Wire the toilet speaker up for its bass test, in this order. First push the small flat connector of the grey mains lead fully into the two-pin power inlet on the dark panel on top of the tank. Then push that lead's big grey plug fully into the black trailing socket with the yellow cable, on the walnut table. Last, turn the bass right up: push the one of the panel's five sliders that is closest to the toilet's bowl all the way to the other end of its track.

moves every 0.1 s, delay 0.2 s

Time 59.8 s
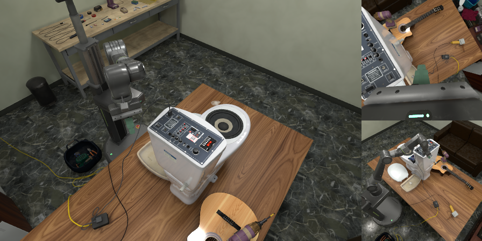C552 R456675370514594469411499455000e422651471

R552491532501485499500
R550498528501487499500
R547505523500489500500
R543512518500490500500
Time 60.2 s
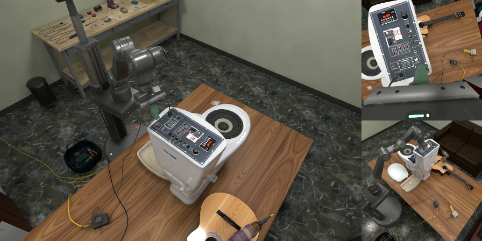C552 R479671384521594475424499435000e430650476

R538516514500491499500
R530519510501494499500
R522521507501496500500
R513521504
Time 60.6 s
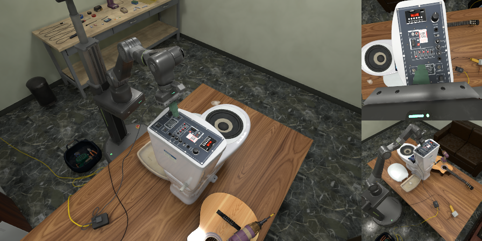C552 R498677391524595478434500425000e438653479

R504519502
R499513501
R499509501
hold
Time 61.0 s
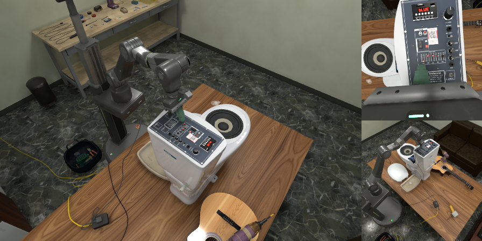C552 R503686392524595479436500423000e440653480

hold
hold
R503499498
R506499495
R508500494
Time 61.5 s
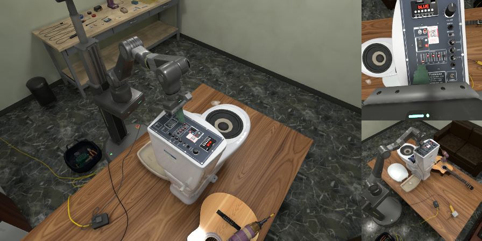C552 R503688392525595479436500423000e440652480

R509499494
R508500494
R507501495
R504500497
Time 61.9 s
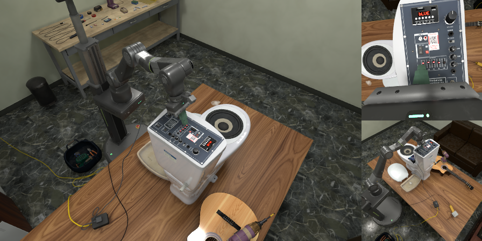C552 R507688389524595480436500423000e444657476

R504501498499500499500
hold
R503500498
hold
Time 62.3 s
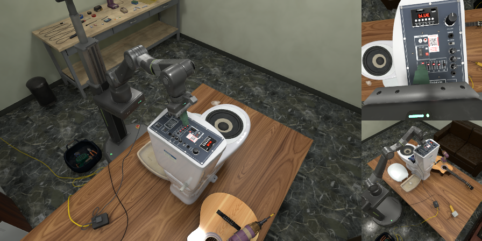C552 R507688388524595480436500424000e446661474

hold
R500495501
R495488503499500498510
R486478504499500498508
R476469503498500498540
R472466501496500497540
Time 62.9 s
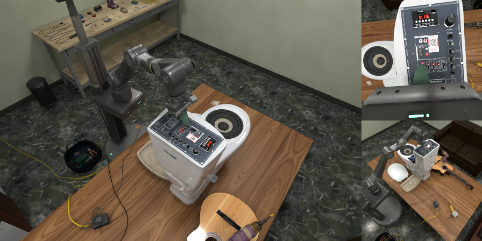C552 R507686388525595480436500423000e445659475

R474469498495500495540
R480477498496500495540
R487485498497500497540
R494492500499500499524
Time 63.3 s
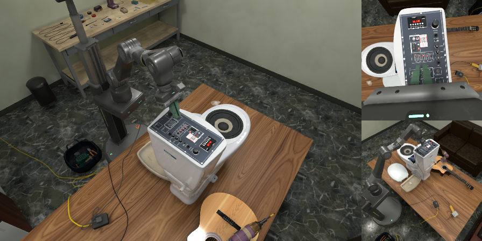C552 R496673388529592475436500423015e437652478

hold
hold
hold
hold
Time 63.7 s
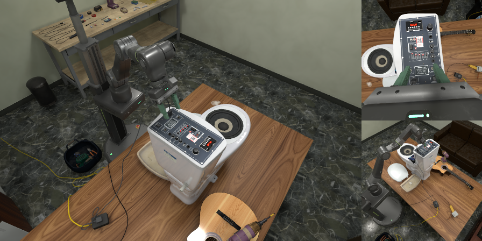C552 R493668387532591473436500423060e434650479

hold
hold
hold
hold
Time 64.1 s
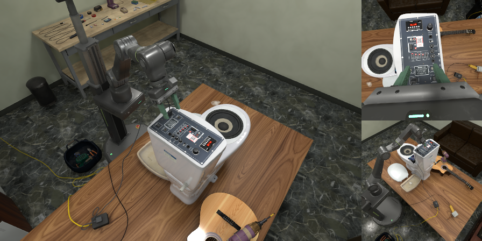C552 R493669387532591473436500423060e434650479

hold
hold
hold
hold
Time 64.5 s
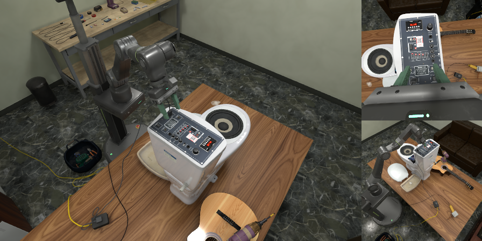C552 R493669387532591473436500423060e434650479

done
